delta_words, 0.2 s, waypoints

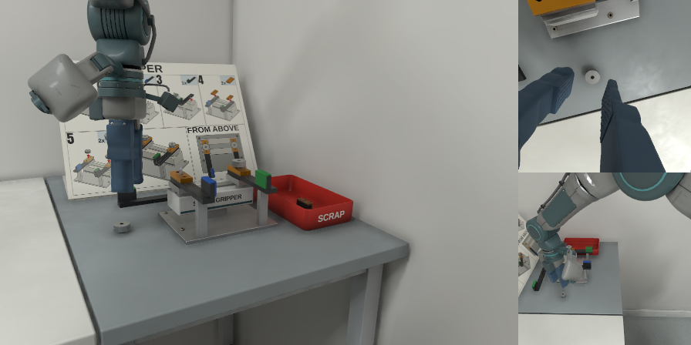R -206 195 622, 0 99 -12, 3 -12 -99, 38. Base. Camera 280, 1 26 96, 100 -3 0

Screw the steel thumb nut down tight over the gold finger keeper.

R left 7 down 31 near 6 ccw 7 B500500500
